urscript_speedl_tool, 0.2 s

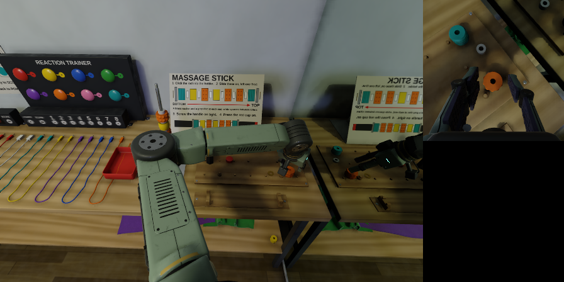R 299 560 499, 31 87 38, 78 0 -63, 49. Base. Head 11 42. Camera 623, 0 67 75, 100 0 0

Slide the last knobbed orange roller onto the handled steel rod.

speedl(in_tool([-0.034, 0.000, 0.063, -0.02, 0.00, 0.04]), a=5)
rq_move(151)
set_base([0.000, 0.000, 0.00])
set_head([0.00, 0.00])
